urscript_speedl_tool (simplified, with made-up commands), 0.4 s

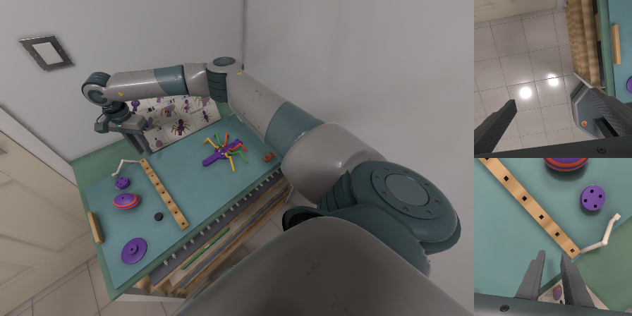R -362 482 450, 2 100 4, -99 1 17, 27. L -571 347 -9, 0 100 0, 78 0 63, 128. Base. Head -39 49. Camera 1381, 0 76 65, 100 0 0

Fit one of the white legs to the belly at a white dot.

right: speedl(in_tool([0.123, 0.159, -0.006, 0.04, -0.02, 0.91]), a=5)
right: rq_move(201)
left: speedl(in_tool([0.000, -0.001, 0.000, 0.00, 0.00, 0.00]), a=5)
left: rq_move(0)
set_base([0.000, 0.000, 0.000])
set_head([0.00, 0.00])
